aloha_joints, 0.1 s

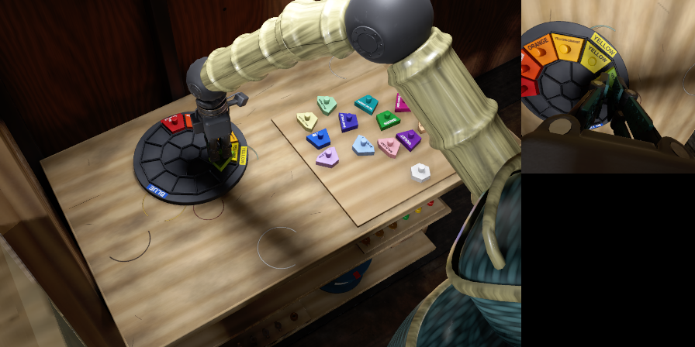R joints 138 -10 11 93 0 -44 124, 787 -39 96, 0 0 -100, -94 34 0, 9. Torso joints 447. Base. Camera 37 391 1188, 47 -34 -81, -63 -78 -4
[2.407, -0.170, 0.184, 1.623, -0.001, -0.773, 2.169, 0.08, 0.447, 0.000, 0.000, 0.000]

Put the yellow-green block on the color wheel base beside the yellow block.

[2.375, -0.180, 0.177, 1.626, 0.003, -0.739, 2.167, 0.00, 0.447, 0.000, 0.000, 0.000]
